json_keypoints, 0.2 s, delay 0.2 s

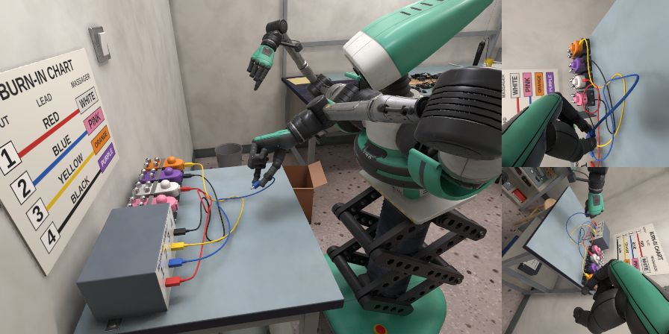R 376 -400 242, 40 -14 -90, 34 94 1, 11, tips 15 28 124, 15 66 126, 7 43 74, -10 40 66, -21 39 59. L 496 42 121, 52 48 -71, -67 74 1, 1, tips 15 -33 125, 16 -54 126, 6 -44 65, -10 -42 58, -21 -41 53. Base. Camera 637 606 489, -19 -85 -49, -97 24 -4
{"right": {"points": [327.6, -383.7, 350.6, 370.6, -415.1, 241.9, 381.3, -385.8, 242.2], "thumb": [14.8, 28.1, 124.2], "index": [15.4, 65.8, 125.6], "middle": [6.6, 42.9, 73.7], "ring": [-9.8, 40.2, 65.8], "little": [-21.2, 39.4, 59.5]}, "left": {"points": [433.1, -15.1, 206.1, 488.6, 49.8, 121.2, 502.7, 34.1, 121.0], "thumb": [15.3, -33.0, 125.0], "index": [16.2, -53.9, 126.1], "middle": [6.4, -44.5, 65.5], "ring": [-9.7, -41.9, 58.2], "little": [-21.4, -41.0, 52.8]}, "base": [0.0, 0.0, 0.000]}

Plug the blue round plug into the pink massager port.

{"right": {"points": [327.6, -383.7, 350.5, 370.7, -414.8, 241.8, 381.2, -386.1, 242.0], "thumb": [14.9, 28.0, 123.9], "index": [15.3, 65.5, 125.6], "middle": [6.6, 43.0, 73.9], "ring": [-9.9, 40.3, 65.8], "little": [-20.9, 39.4, 59.5]}, "left": {"points": [482.5, -10.5, 204.4, 560.0, 25.1, 119.5, 566.1, 6.1, 119.4], "thumb": [17.3, -49.6, 120.5], "index": [18.2, -43.4, 123.1], "middle": [6.4, -44.5, 63.5], "ring": [-10.2, -42.4, 57.0], "little": [-21.3, -41.5, 51.7]}, "base": [-0.1, 0.0, 0.000]}
